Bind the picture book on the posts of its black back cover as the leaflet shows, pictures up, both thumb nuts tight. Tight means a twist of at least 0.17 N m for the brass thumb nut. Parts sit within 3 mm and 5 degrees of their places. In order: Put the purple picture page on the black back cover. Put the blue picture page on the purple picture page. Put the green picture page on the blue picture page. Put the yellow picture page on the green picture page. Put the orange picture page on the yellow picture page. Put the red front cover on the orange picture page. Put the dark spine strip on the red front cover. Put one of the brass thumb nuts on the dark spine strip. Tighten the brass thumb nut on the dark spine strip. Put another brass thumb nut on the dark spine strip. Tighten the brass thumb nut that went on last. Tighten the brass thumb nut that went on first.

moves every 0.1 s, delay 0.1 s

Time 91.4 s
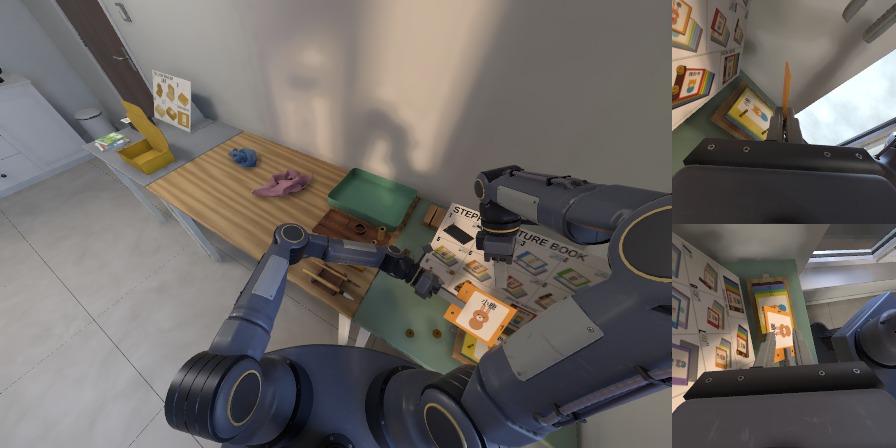C551 R600624301525583450438474426024e573537263 L592660297580506441469419450003e473629331 E504550

R520493493 L523519478474494523500
R514495495 L521518479476495522500
R507497497 L516516484482496517500
L510516489488497511500
L505517494493499506500
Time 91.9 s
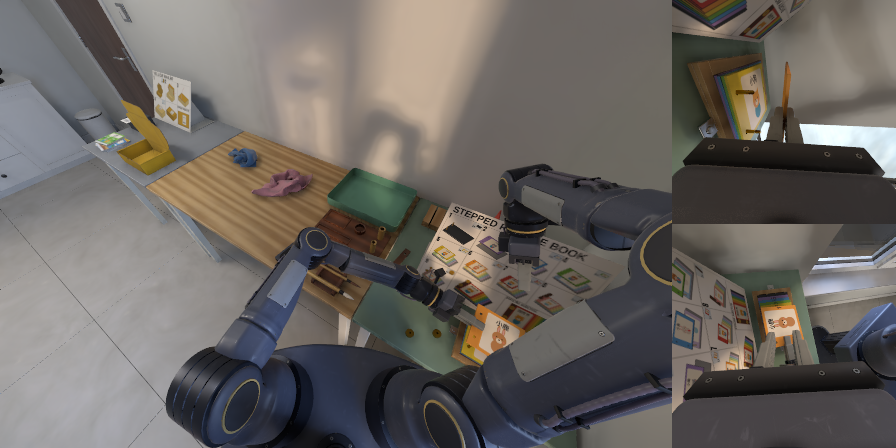C551 R608622299525583450438474426024e575537261 L604670287582513444508401489003e486629326 E504550

L501515497
L500511499
L499505500
hold
hold
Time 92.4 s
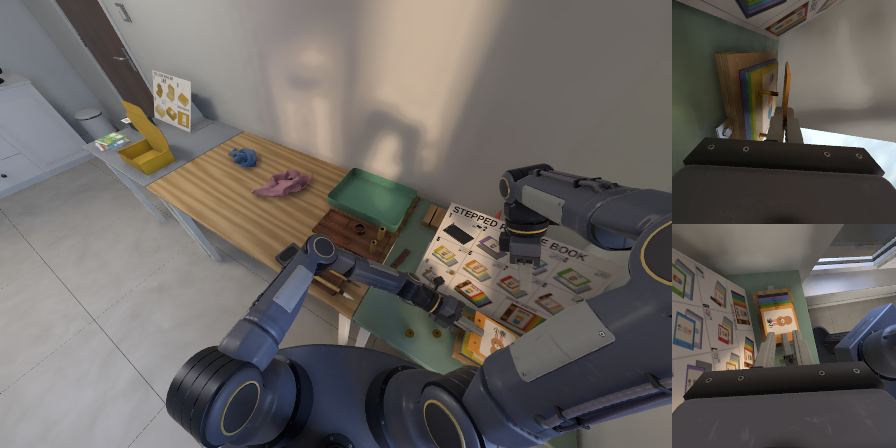C551 R608622299525583450438474426024e575537261 L605677286582514444512401493003e487632325 E504550

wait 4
L499499498500499500500
L499500497
L499502497500499499500
L499503498
L499504499
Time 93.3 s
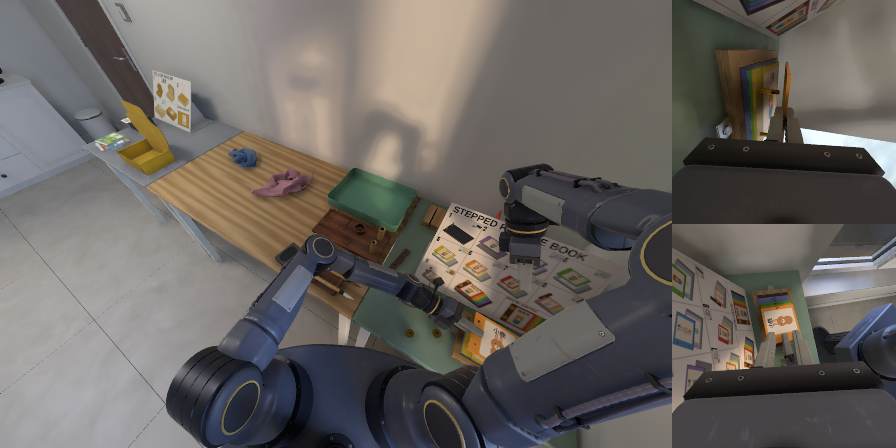C551 R608622299525583450438474426024e575537261 L605677286582513445511401493003e487634325 E504550

L499503500
L499503499
L499504499
L499503499
L499501499
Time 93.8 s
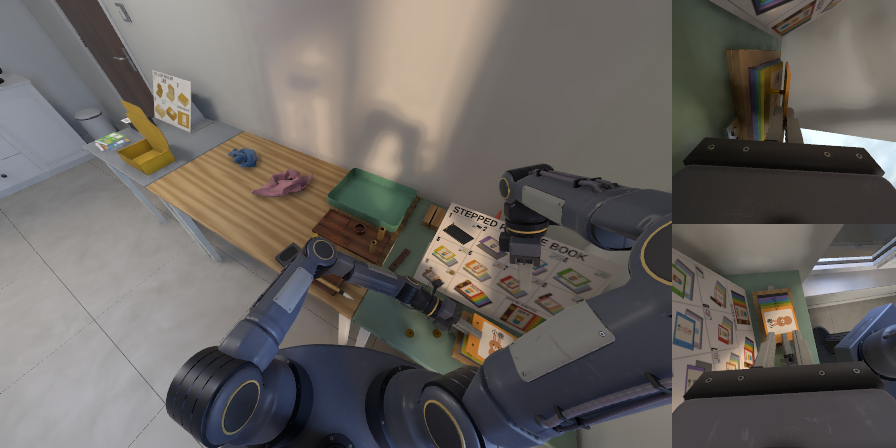C551 R608622299525583450438474426024e575537261 L605680286582513445511401493003e487636324 E504550

hold
hold
hold
R503498506501494500500 L499499500500500500510
R509496514502488500500 L499499500500500500506
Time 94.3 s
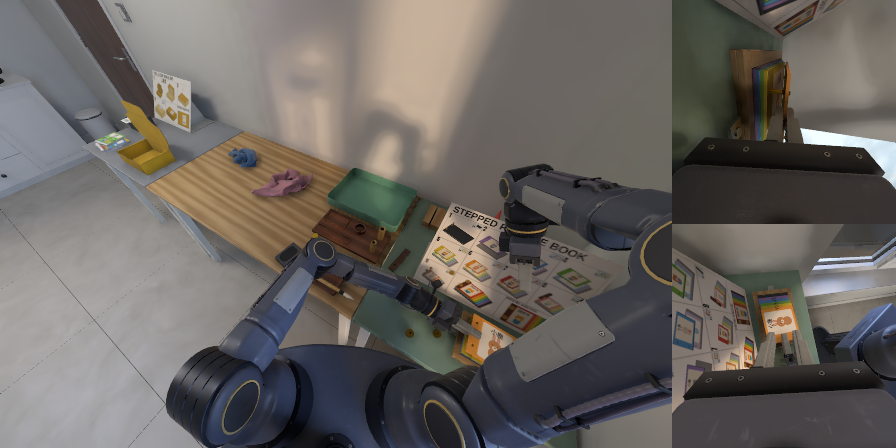C551 R609622300527583451440474424024e575538261 L604680286582513445511401493003e487636324 E504550

R515495525504480500500
R521494534505472500500
R525493541506467501500
R527492547507463501500
R528492550507462500500 L496500502502500503500
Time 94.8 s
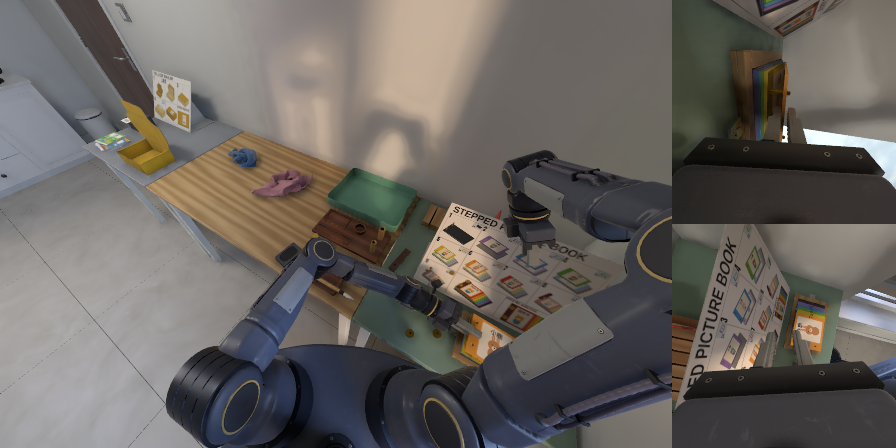C551 R621619320545587479489482402024e575538262 L605680286582513445511401493009e487636324 E504550

R527492551507462500500 L492500505504501506500
R530493557507461501500 L490500507503501505500
R531495560507463501500 L489500507502500503500
R532498564507464500500 L487500507501500502500
R532502566507466500500 L486497507501500501500
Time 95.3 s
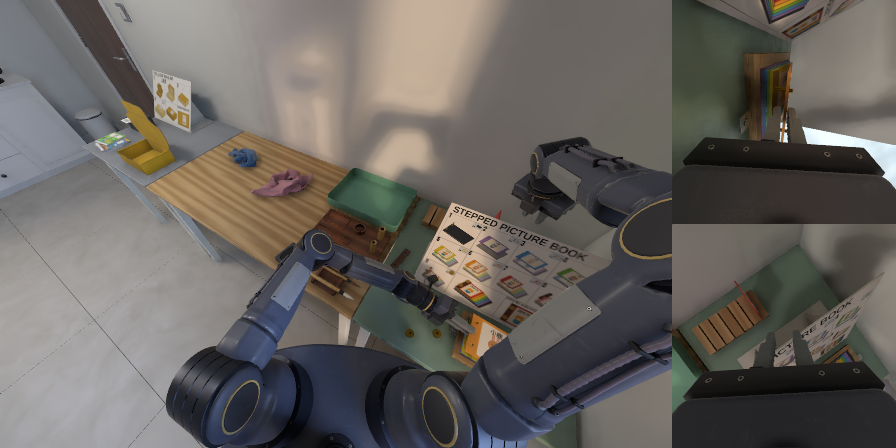C551 R638617353542588522556494417024e581543272 L599680290581522445519402488009e484628327 E504550

R531515562506473501500 L486493507503500504500
R530528556505480500500 L488488507505500507500
R528539552504484500500 L490485505505501509500
R523546544503488500500 L492486503505501508500
R515551529503493500500 L495491501503500505500
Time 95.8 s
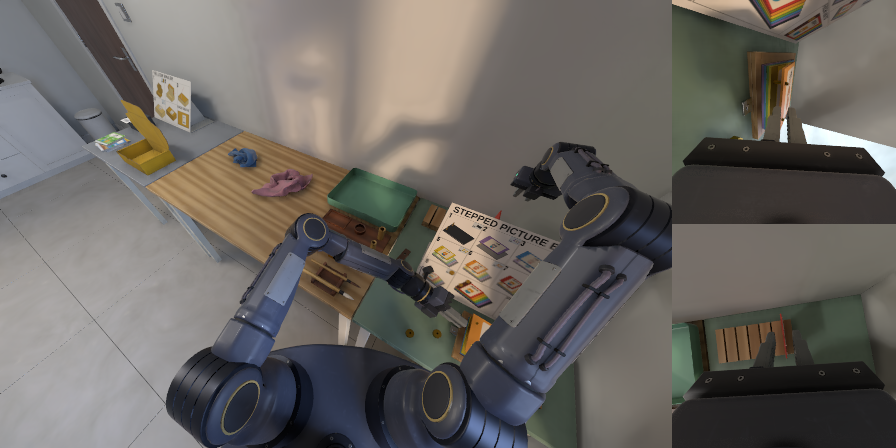C551 R654634383529586541583499444024e597565293 L593675293577536447530407481009e482611328 E504550

R506552514502497500500
R501542504
R499529500
R499513499
R498504499
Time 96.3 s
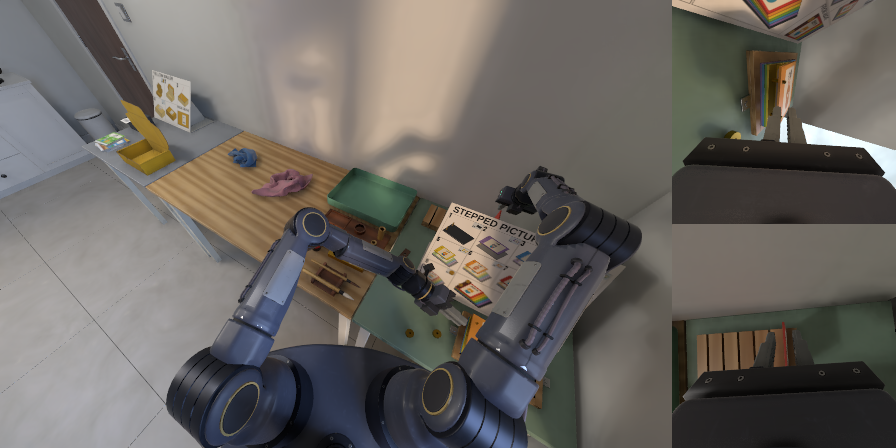C551 R656653387528586543584500446024e601576298 L593674293577537448532407480009e482609328 E504550

R499499499
R499498499
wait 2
L507499494
L514499489501500500500
L518500487
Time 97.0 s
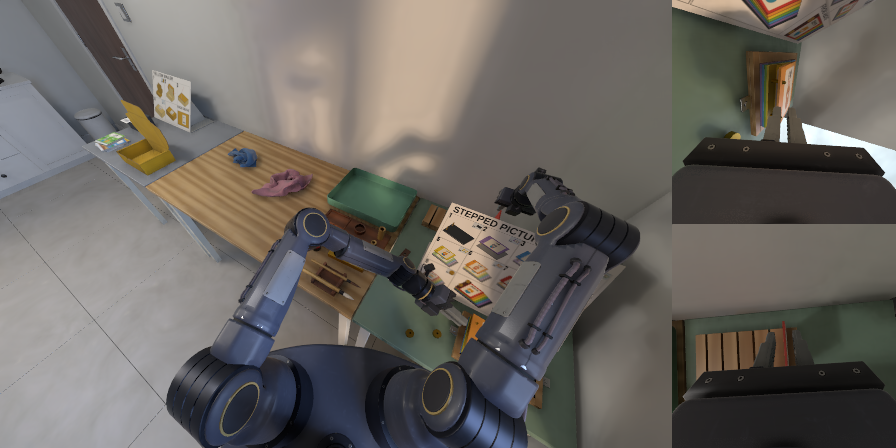C551 R656654387528586543584500446024e601576298 L595674292576537448532407480009e486610327 E504550

L518500488
L512502491500500499500
L507504494
L504505496
L502505497
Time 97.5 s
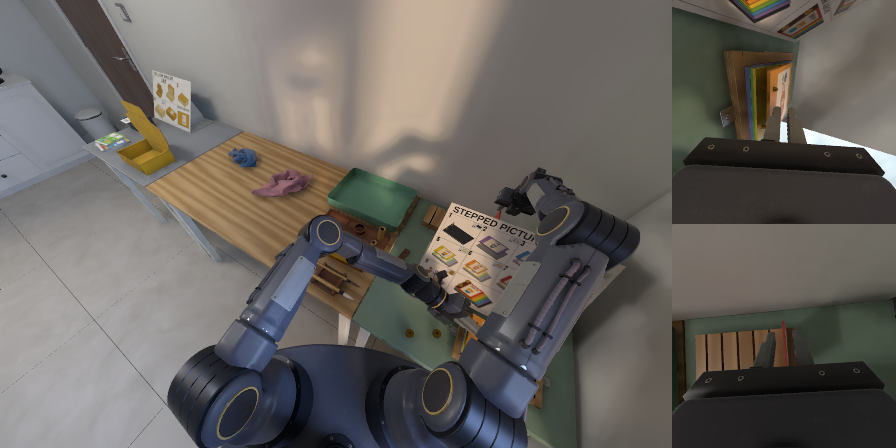C551 R656653387528586543584500446024e601576298 L603676287577537448531407480009e492613324 E504550

L497503501
L491499504
L484495508
L480493511
L481493511
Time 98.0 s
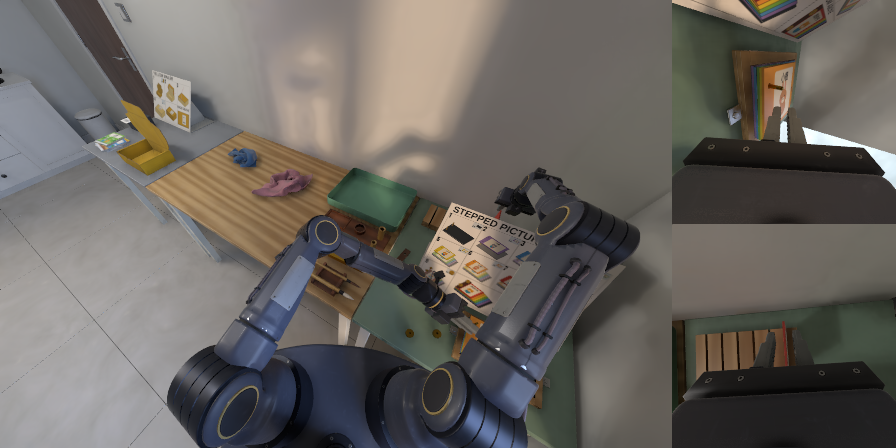C551 R656654387528586543584500446024e601576298 L598676290577537448531407480009e486612327 E504550

L484494509
L491497505
L496498501
hold
hold
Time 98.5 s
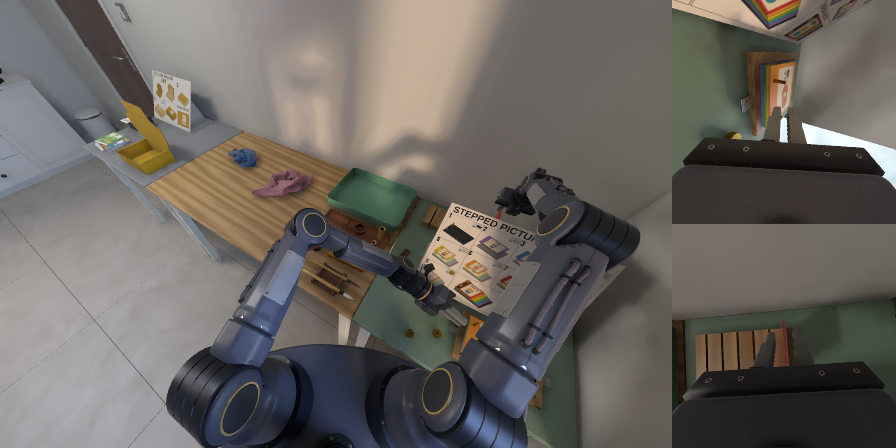C551 R656654387528586543584500446024e601576298 L593674293577537448531407480009e482610328 E504550

hold
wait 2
R499506499
R499514500
R500521500
R500523500
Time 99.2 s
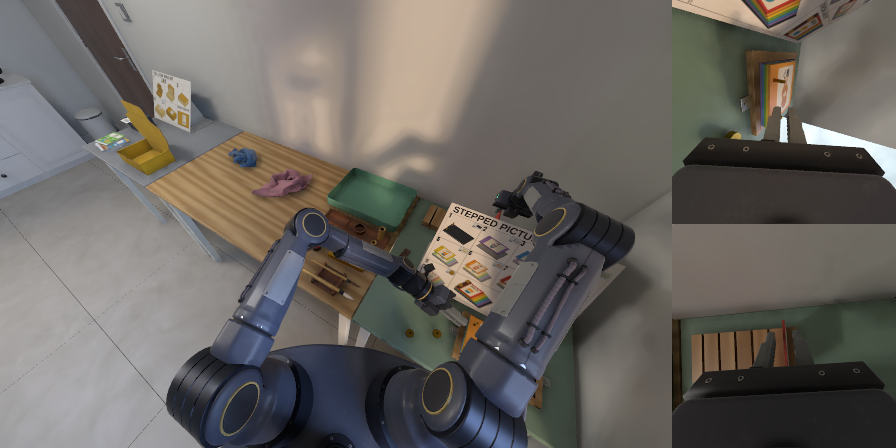C551 R656660387528586543584500446024e601579300 L593674293577537448531407480009e482610328 E504550

R500520500500501500500
R500516499
R500508499
hold
hold
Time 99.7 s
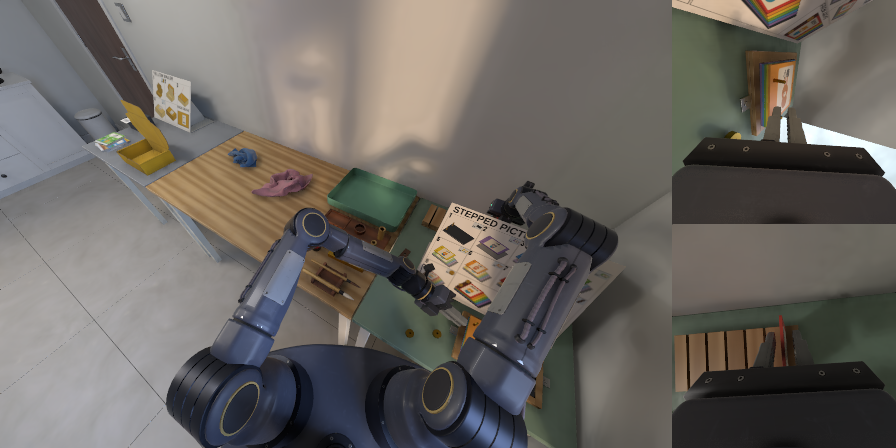C551 R657667387528586543583500445024e602583301 L593674293577537448531407480009e482610328 E504550

R498498499500500500476
hold
hold
hold
hold
hold
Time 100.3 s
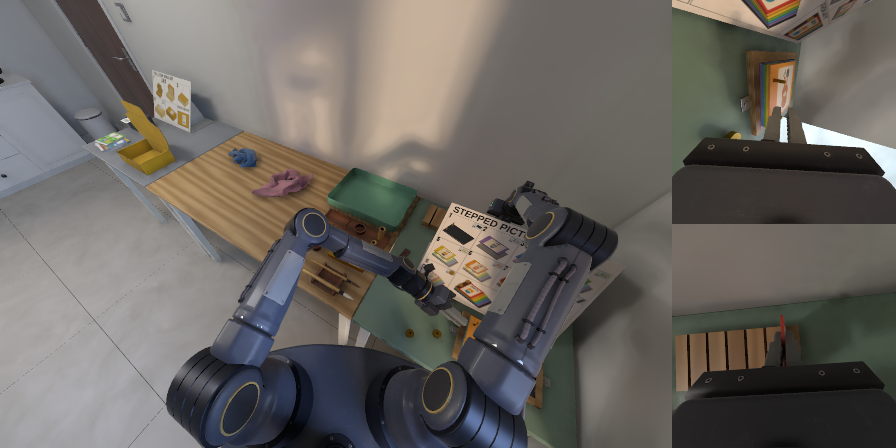C551 R657667387528586543584500445003e602583301 L593674293577537448531407480009e482610328 E504550

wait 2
R499489499 L497496502502501498511
R499478499 L495493504505502495500
R499468499 L493490506506503492500
R499462499 L492487508508503490500
R498450497 L490484511510504488500
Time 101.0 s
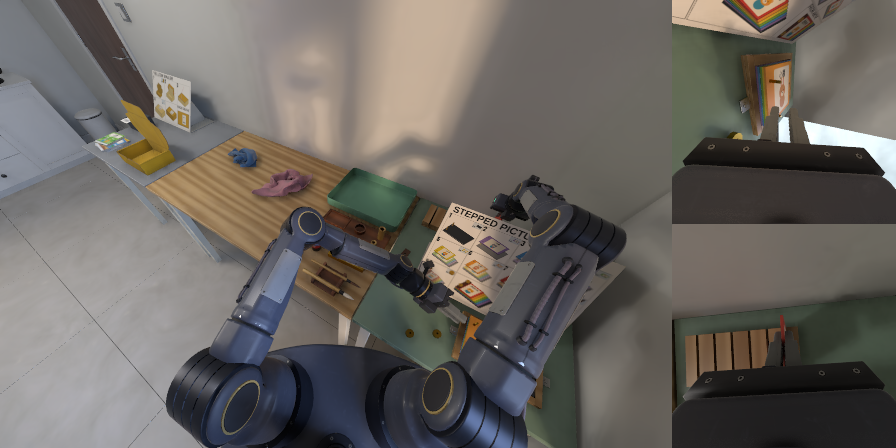C551 R657657387529586543583500445003e601577299 L591671296578534448522407472020e477611330 E504550

R496438495 L488480514513506485500
R491436488500502500500 L486478515514506483500
R486435482499504500500 L485477516514506482500
R483439479498508500500 L485478515514507483500
R482440478498512500500 L485477516515507482500
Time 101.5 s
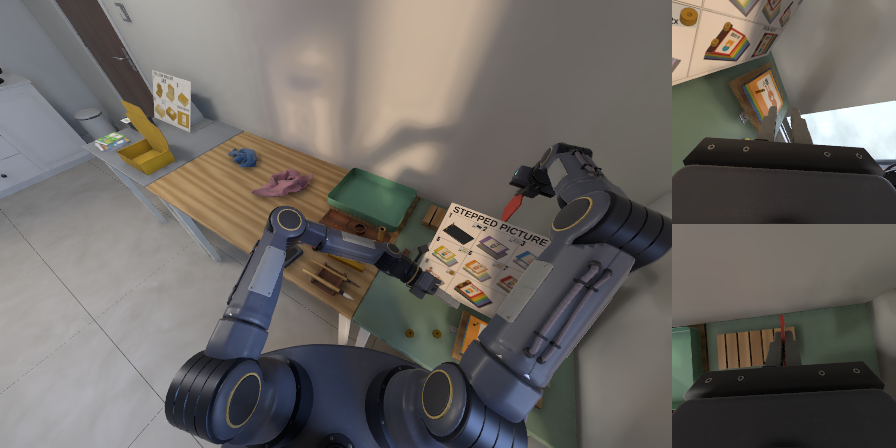C551 R653624381530586541581499441003e593560290 L584660304581523446491415448020e464614333 E504550

R480442478497514500500 L485477516515506482500
R479441477497515500500 L485477516515506482500
R476446473497517499500 L485478515514507482500
R473454467496520499500 L485479514514507482500
R467472457495524500500 L485479514514506483500
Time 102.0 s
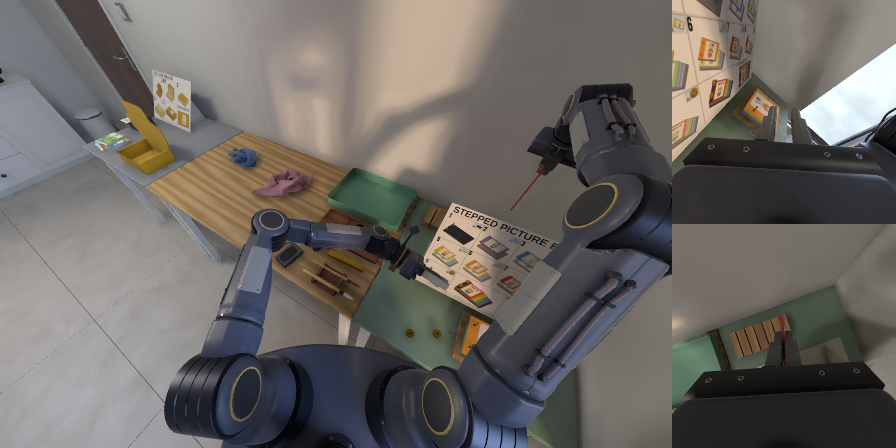C551 R641593368541587527561496421003e581547281 L577648313580512441458441431020e455619334 E504550

R461488448495528500500e481480473 L486479513513505484500
R458498444494530499500e485483472 L489483510510504487500
R457503443494531499500 L491487508508504490500
R461517448494530499500 L493491505506503493500
R464531450494529500500 L495492504504502494500
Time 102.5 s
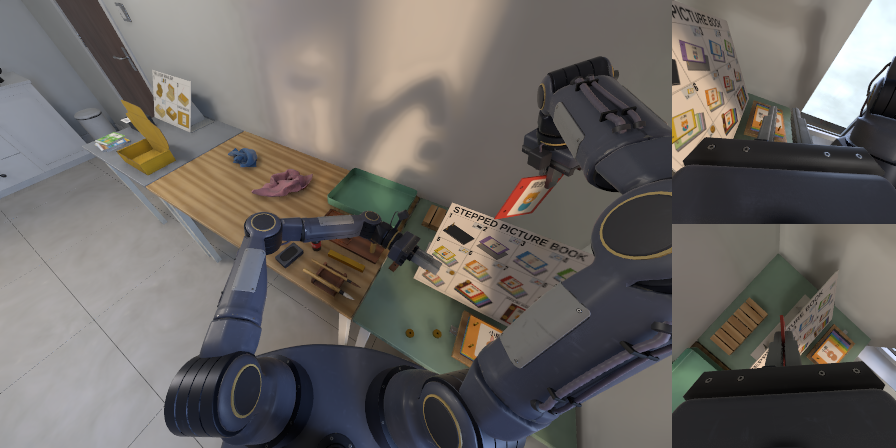C551 R621590340548588495513488402003e573538266 L571639319576505436440469426020e452621334 E504550

R467542453494528500500 L497496502502501497500
R469547456495527500500 L498498500501500499500
R470549458495526500500
R470548459495525500500
R472544462496523500500
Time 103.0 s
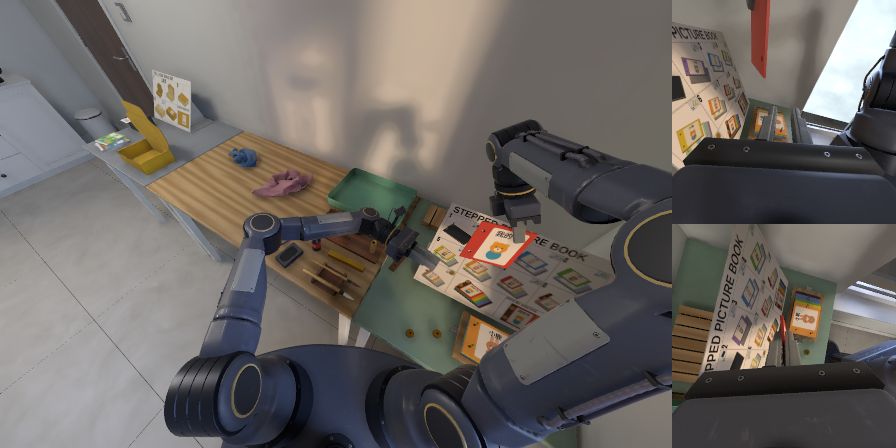C551 R604614316538585464463478410003e572537264 L570638320576504435438474426020e452621334 E504550

R475537467497521500500
R481528475498516500500
R488518484498510500500
R494508492
R498501497500501500500
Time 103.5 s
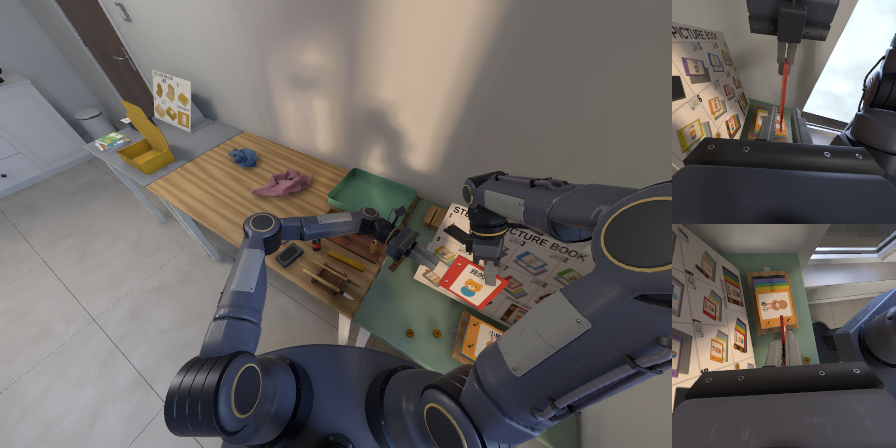C551 R594631303525583450438474426003e571538267 L570638320576503435438474426020e452621334 E504550

R499499499
hold
hold
hold
L505500494
L512500489
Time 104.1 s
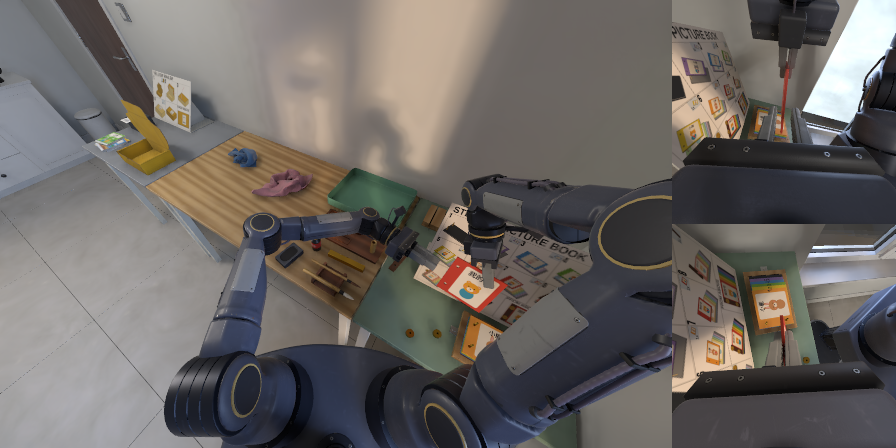C551 R594631302525583450438474426003e571538267 L570638320576504435438474426020e453621334 E504550

L517500484
L518500482
L516500484
L512500488
L506500493
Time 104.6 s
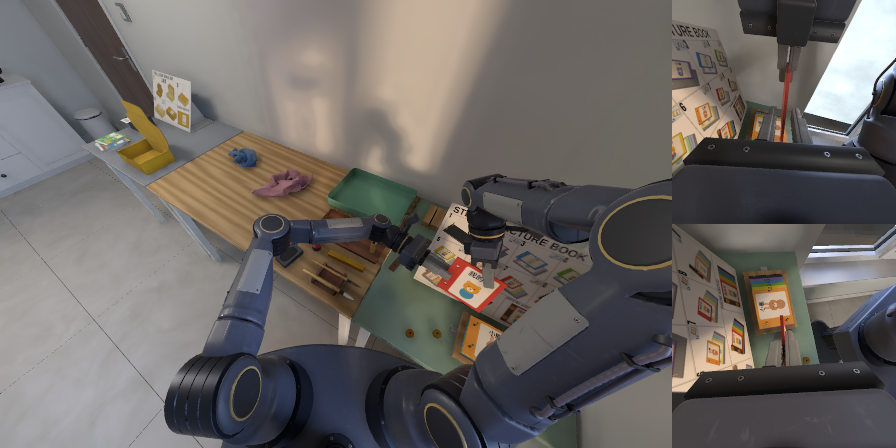C551 R594631303525583450438474426003e571538267 L579638312576503435438474426020e460622334 E504550

hold
hold
L499499499500500499480
L499499499
hold
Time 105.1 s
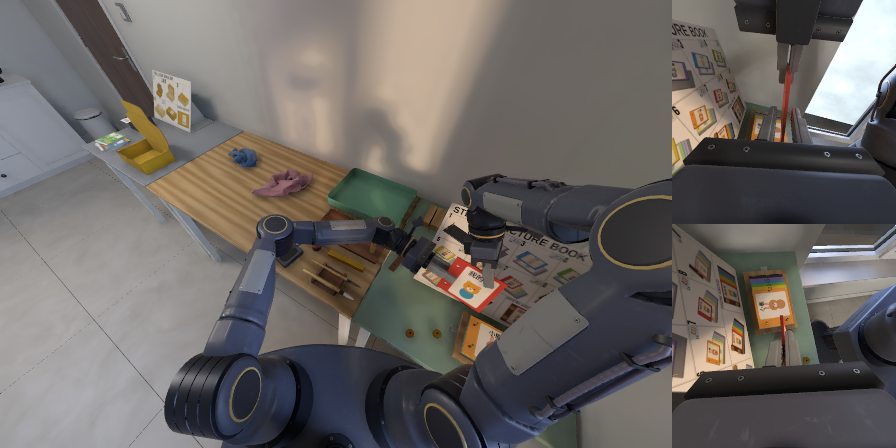C551 R594631303525583450438474426003e571538267 L580638311576503435438474426020e460623334 E504550

hold
hold
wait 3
R499499499500500500511
hold
hold
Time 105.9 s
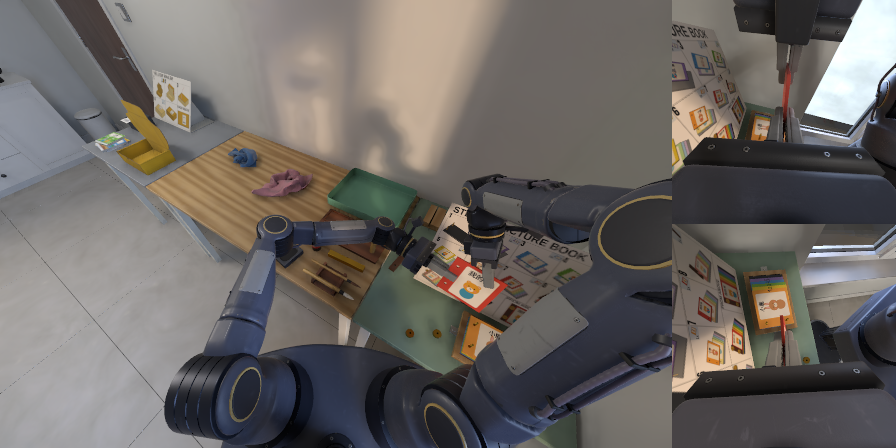C551 R594631303525583450438474426003e571538267 L580638311576503435438474426003e460623334 E504550

hold
hold
hold
R499497499500500500510 L498504498
R500494500 L496513496
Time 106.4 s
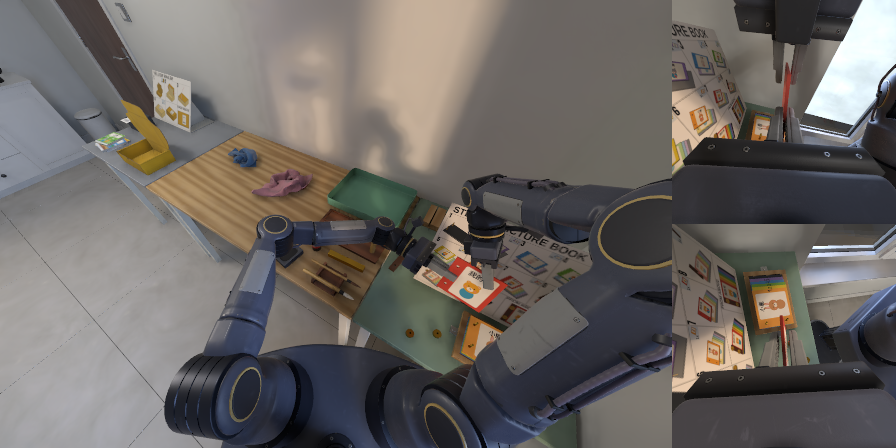C551 R594630303525583450438474426024e571538267 L580639311576503435438474426003e460623334 E504550

R500492500 L498523492497499503500
R500491500 L504529487491498508500
R502491500 L512529482484497514500
R504492499 L520525478476496520500
R509493497 L525522477473495524500
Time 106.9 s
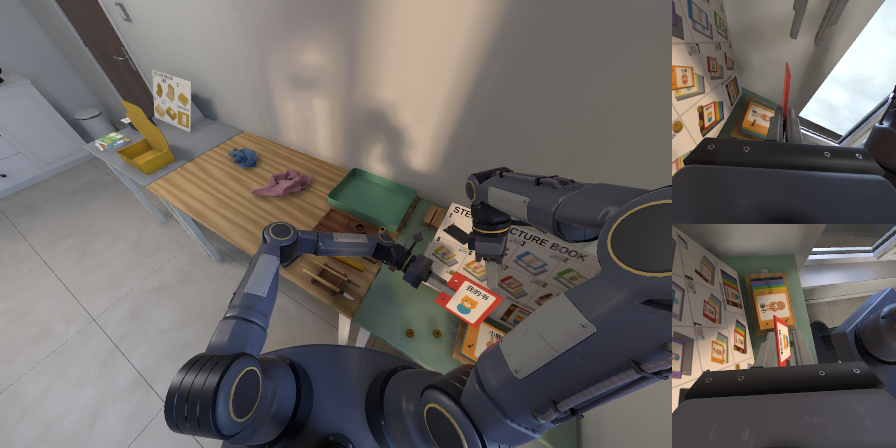C551 R595626303525583450438474426024e571538265 L585654304578503437449445434003e464629332 E504550

R516493494 L525521477472494524500
R521492492 L525521476472494524500
R522493492 L524520477473494524500
R520493492 L524519478473495523500
R513495494 L521517481476495520500
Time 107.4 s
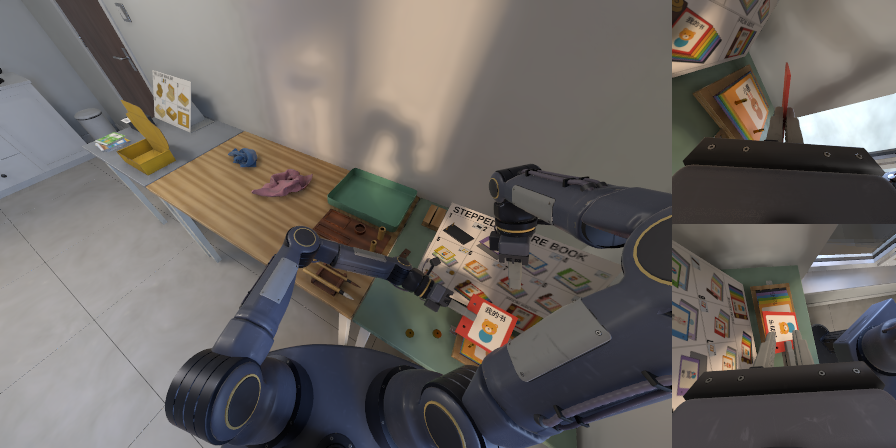C551 R606623300525583450438474426024e574537262 L599665292582509443490405472003e479630329 E504550

R507496496 L516517483481496517500
R502498498 L510517489487497511500
L505516494493498506500
L502516497
R499499499 L500511499500500500500
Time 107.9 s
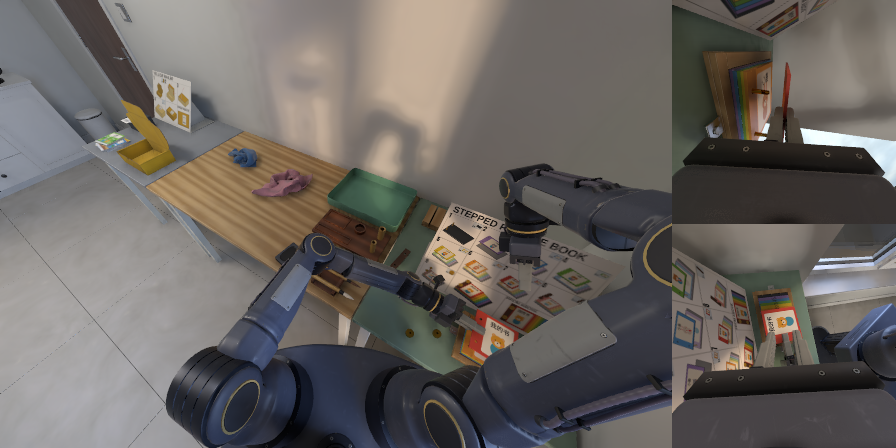C551 R608622299525583450438474426024e575537261 L605675286582512445510401494003e486633325 E504550

L499505499
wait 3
L499499499
hold
hold
L499499498
L498500497499500499500
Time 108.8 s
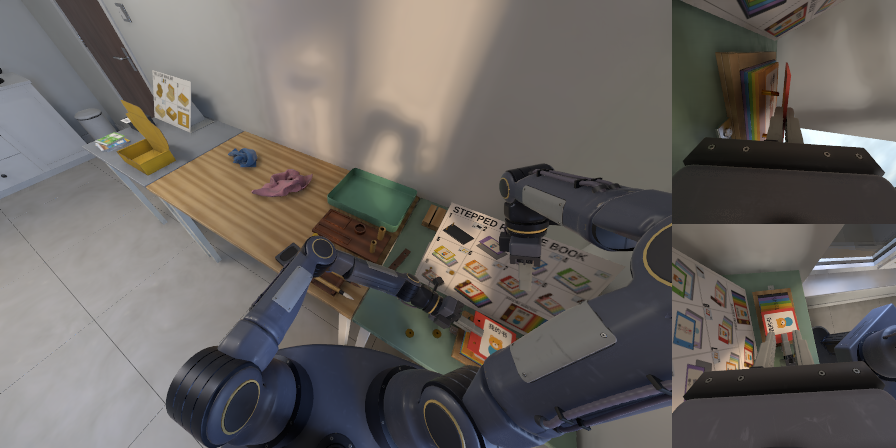C551 R608622299525583450438474426024e575537261 L605677286582512444510401493003e487634325 E504550

L498501497
L499502498
L499504499
L499504499
L499504500
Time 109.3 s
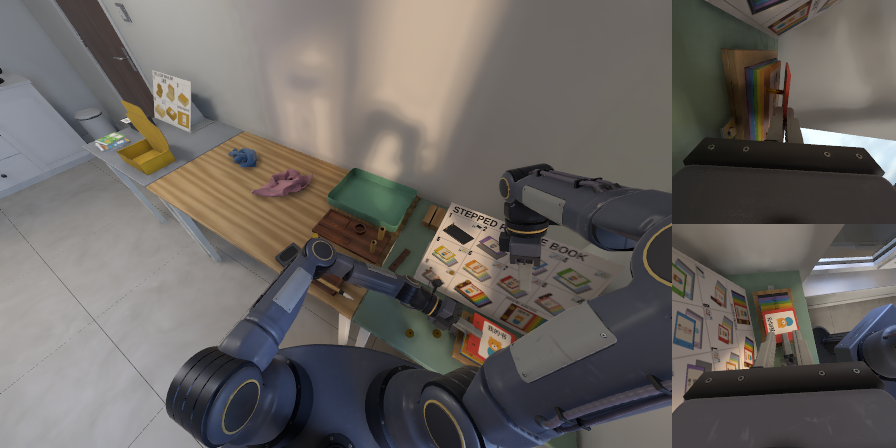C551 R608622299525583450438474426024e575537261 L604678286582511444509401494003e487637324 E504550

L499504500
hold
L499500500
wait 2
L499499499500500500510
L499499499500500500506
hold
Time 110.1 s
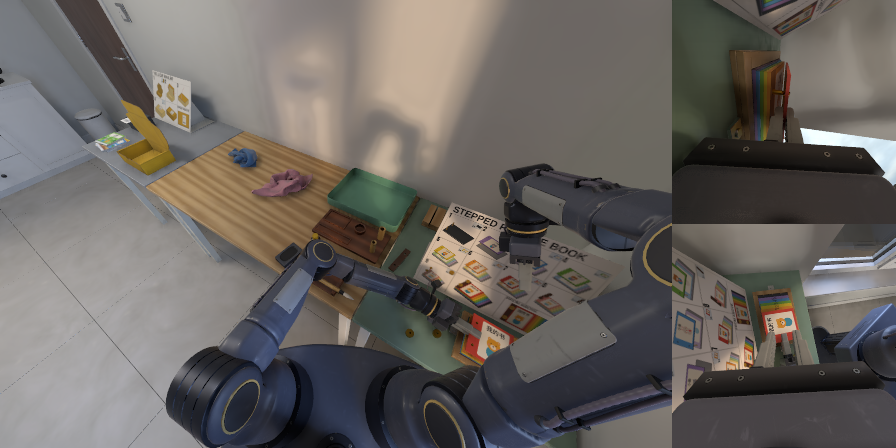C551 R608622299525583450438474426024e575537261 L605680286582511444509401494003e487637324 E504550

hold
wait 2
L498499500
L495499502502501502500
L492499505504501505500
L490499507503500505500
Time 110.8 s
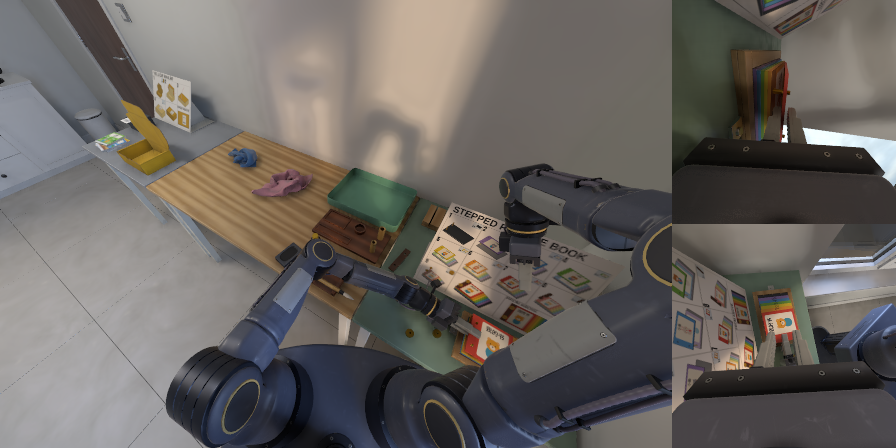C551 R608622299525583450438474426024e575537261 L603680287582514444512401492009e486634325 E504550

L488499507502500503500
L487498507
L487498507501500501500
L491494505503500505500
L496488501506500509500
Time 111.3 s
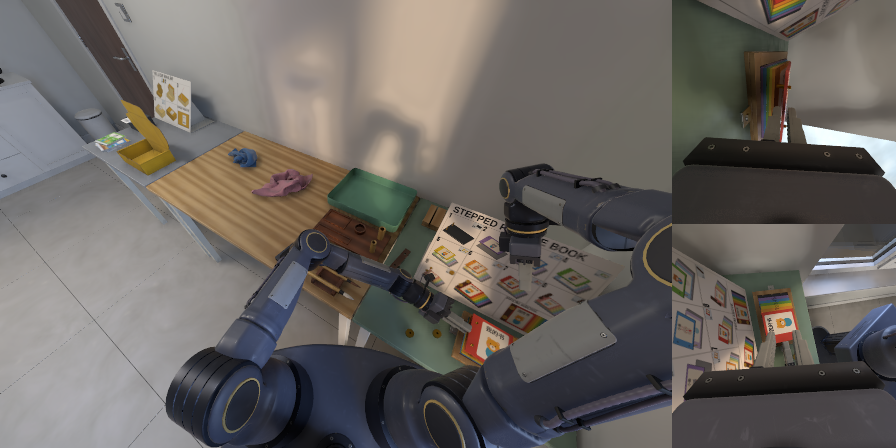C551 R608622299525583450438474426024e575537261 L597679291581521445517402489009e482627328 E504550

L504487495507500511500
L510489492506500510500
L512496491504500506500
L510502493
L507505494
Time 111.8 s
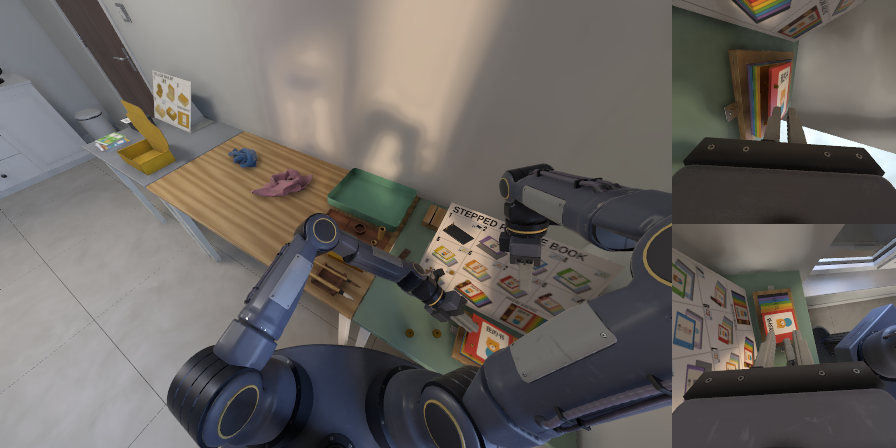C551 R608622299525583450438474426024e575537261 L601675288576538448532407480009e490612325 E504550

L504505496
L499503499
L494500502
L486497508
L480494512
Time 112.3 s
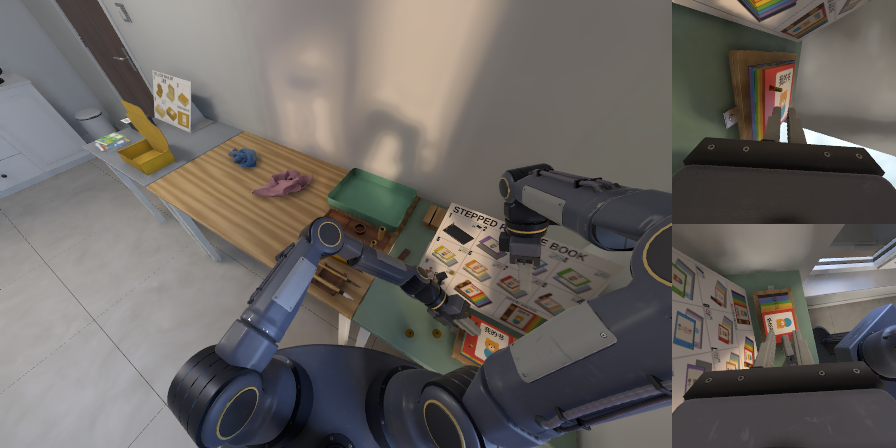C551 R608622299525583450438474426024e575537261 L601677288576538448532407480009e489613326 E504550

L480492512
L482493510
L489496505
hold
hold
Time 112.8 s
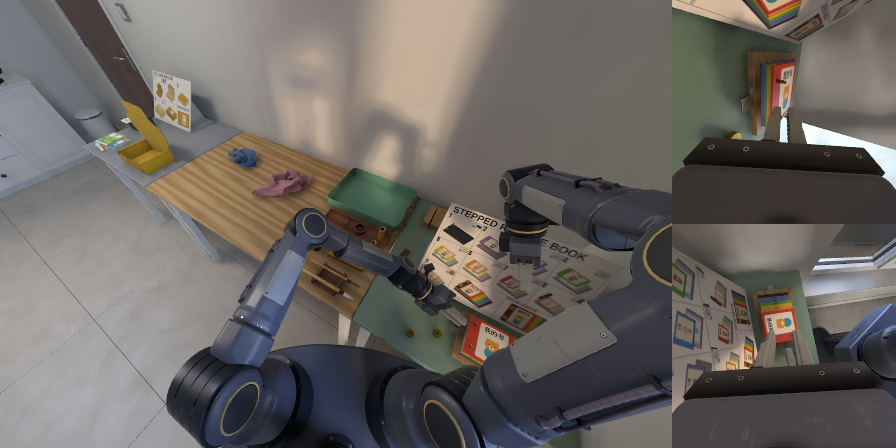C551 R608622299525583450438474426024e575537261 L593674294577538448532407480009e482610328 E504550

hold
hold
R492503504501496502520 L492492504500500500515
R483508511502491504500 L483485510499500500500
R474513517502486505500 L470479518496498503500
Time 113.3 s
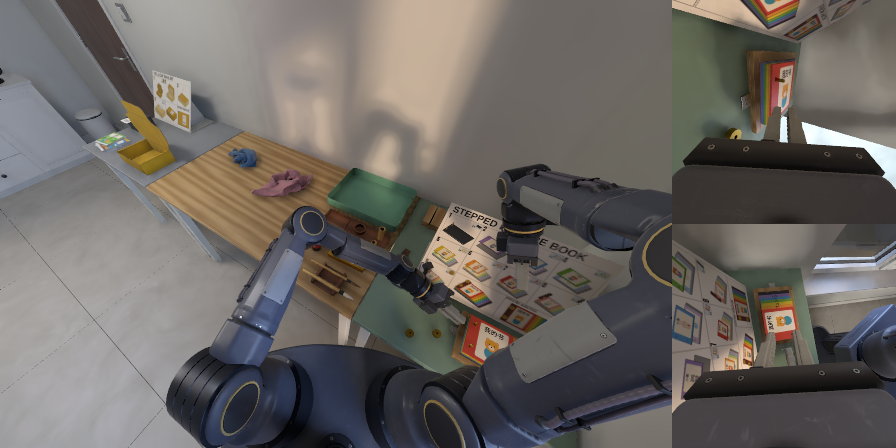C551 R605624302526584453444473422025e574537262 L590671296577538448532407480009e479607330 E504550

R468517522502482507500 L460477525492494506500e466468504
R460522528503477509500 L451478530486490509500
R454525532504473511500 L446482532482488512500
R450526534505472512500 L444484533480487514500
R450526534504472512500 L445485533480487514500
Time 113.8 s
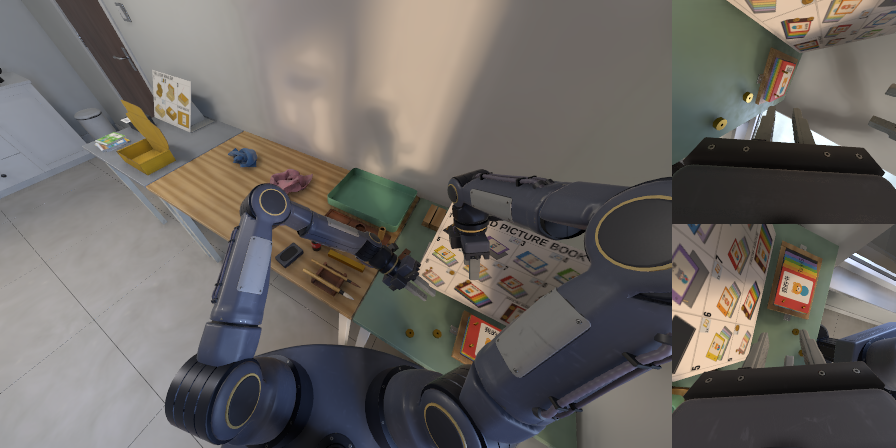C551 R583637318528591470488472405044e569539270 L564661312579539452550414513024e457589330 E504550

R450527534504472512500 L445485532479486514500
R450527534505472512500 L445485532479486514500
R450526534505472512500 L445485532480487514500
R448526535505471513500 L444484534480487514500
R449526535504472513500 L444484534480486514500
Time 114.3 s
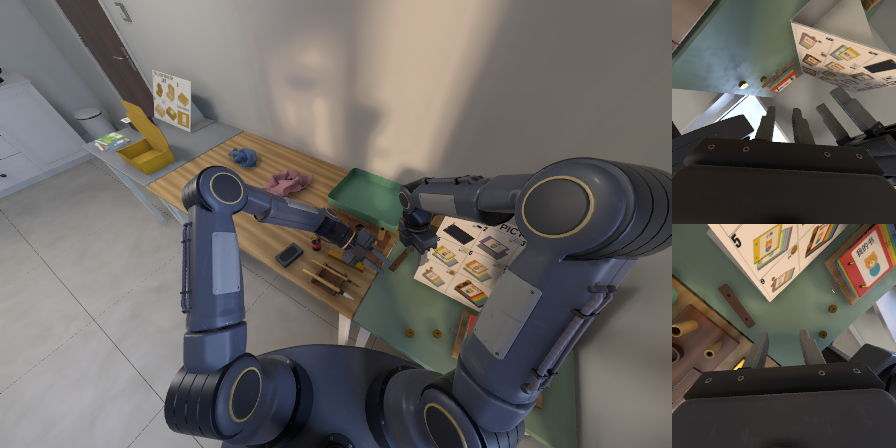C551 R555652337517598489545482412044e563544285 L533652331580543458560443556024e441574322 E504550

R451525533504473512500 L444485534479486514500
R457522528504476510500 L445486533479487514500
R465518523504480508500 L446486531480487514500
R474513518503485507500 L452487528483488512500
R482508512502490505500 L460489523486491510500
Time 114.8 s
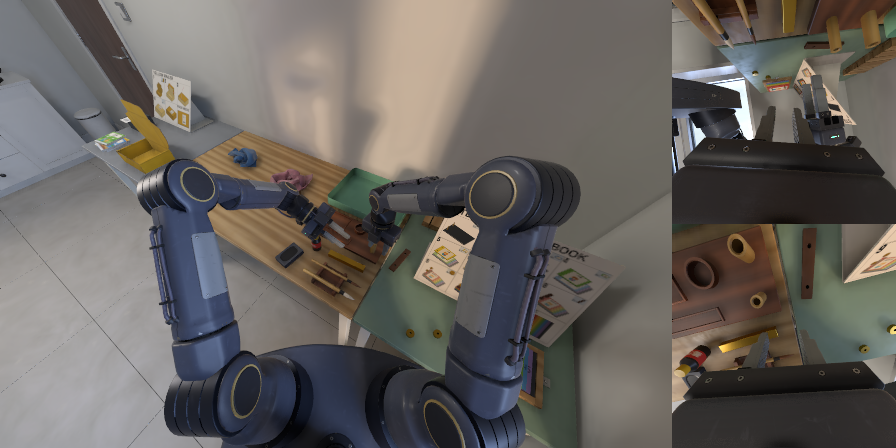C551 R534663351502600499578497438044e559553298 L504645348579548462550484585024e433567315 E504550

R491504506502495503500 L470492518489493508500
L479494512492495506500
L490496505496497503500
R500499499500500500500 L498499501499499501500
hold
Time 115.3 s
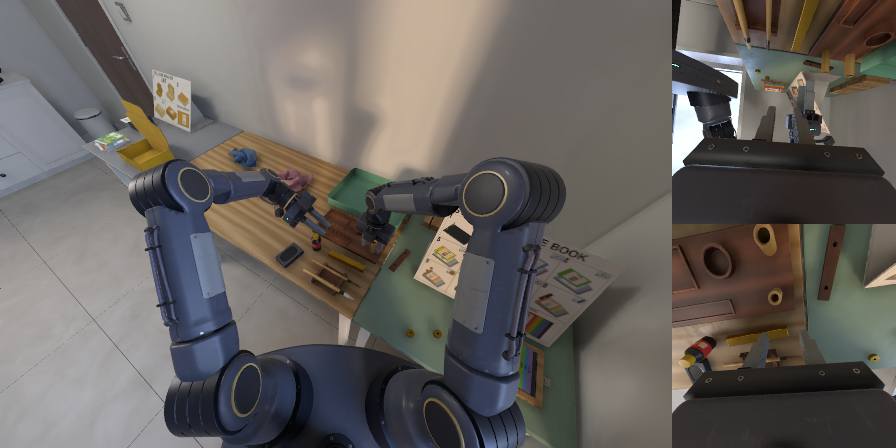C551 R531664353500600500581500442044e559555299 L494642354578550462544500590024e432567315 E504550

hold
L500499499
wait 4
L501499499
R502500499 L502499499
hold
hold
